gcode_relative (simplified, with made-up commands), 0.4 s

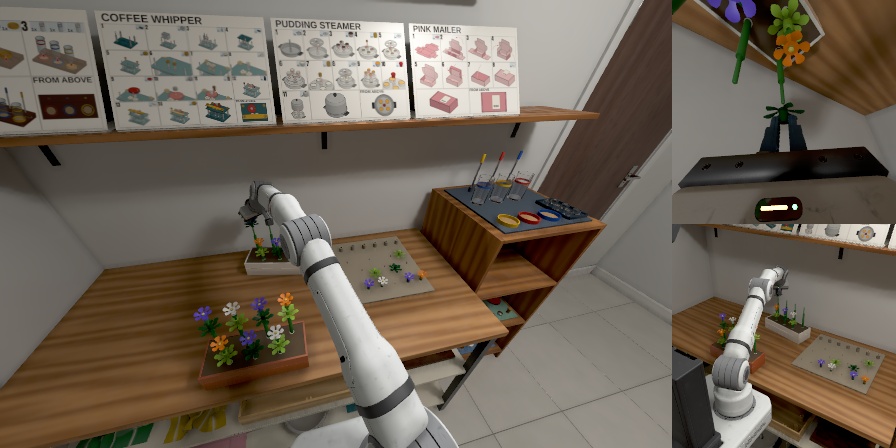R 862 316 244, 48 38 -79, -62 78 0, 12. Base. Camera 10 131 765, 81 -18 -56, -21 -98 0

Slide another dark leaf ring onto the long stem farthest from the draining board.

G91 G1 X-2.5 Y-1.7 Z-5.8 A0.0 B0.0 C0.0 S0.2
